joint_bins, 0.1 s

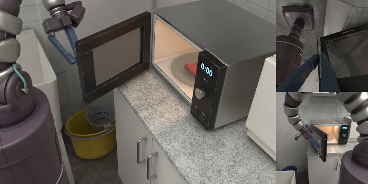R joints -47 13 -19 23 7 26 139, 311 248 1057, 12 -61 -79, 98 19 0, 12. Torso joints 298. Camera 78 -730 1670, 35 71 -61, 90 -44 0

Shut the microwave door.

129 126 129 133 125 123 119 0 128
